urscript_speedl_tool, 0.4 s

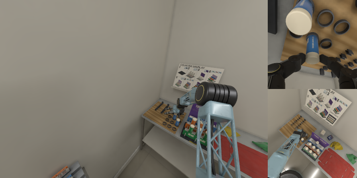R 500 753 812, 14 89 42, -95 0 32, 29, tips 0 -27 176, 30 117 164, 0 25 178, -30 114 166. Base. Camera 854, 0 46 89, 100 0 0

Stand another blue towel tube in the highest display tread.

speedl(in_tool([-0.034, -0.030, -0.153, -0.01, 0.00, -0.02]), a=5)
rq_move(232)
set_thumb([0.000, 0.003, 0.001])
set_index([0.000, -0.026, 0.017])
set_middle([0.000, 0.000, 0.000])
set_ring([0.000, -0.014, 0.010])
set_base([0.000, 0.000, 0.000])
